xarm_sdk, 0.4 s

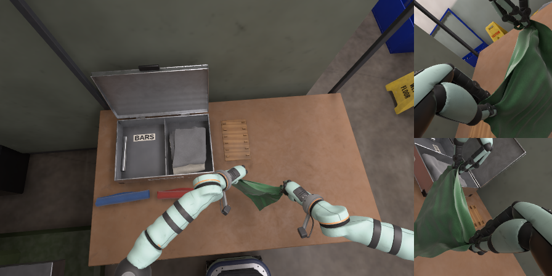R 535 -104 1065, 14 7 -99, 89 43 16, 0, tips 12 37 105, 19 41 105, 2 39 106. L 599 45 1064, 9 -15 -98, -53 83 -18, 0, tips 13 -32 105, 18 -43 106, 3 -38 106. Base. Camera 447 172 1891, 34 -3 -94, -9 -100 0
right.set_servo_cartesian([535.1, -103.9, 1064.5, 170.9, 0.1, 116.0])
right.set_gripper_position(0)
right.move_thumb(12.3, 37.5, 105.1)
right.move_index(19.3, 40.8, 105.1)
right.move_middle(1.8, 39.3, 105.9)
left.set_servo_cartesian([598.7, 45.0, 1064.2, -169.8, -0.3, -147.3])
left.set_gripper_position(0)
left.move_thumb(13.5, -32.5, 104.5)
left.move_index(18.4, -43.3, 105.9)
left.move_middle(3.4, -38.4, 105.7)
base.move(0.0, 0.0, 0.0)

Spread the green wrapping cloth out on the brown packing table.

right.set_servo_cartesian([576.7, -106.4, 1086.8, 168.2, -0.3, 120.6])
right.move_thumb(15.1, 59.7, 96.2)
right.move_index(15.8, 27.9, 99.1)
right.move_middle(4.5, 31.8, 101.6)
left.set_servo_cartesian([611.7, 60.3, 1087.3, -167.7, -0.3, -143.5])
left.move_thumb(17.8, -65.8, 85.6)
left.move_index(14.9, -19.7, 93.3)
left.move_middle(4.4, -26.5, 98.4)
base.move(-0.1, -0.1, 0.0)
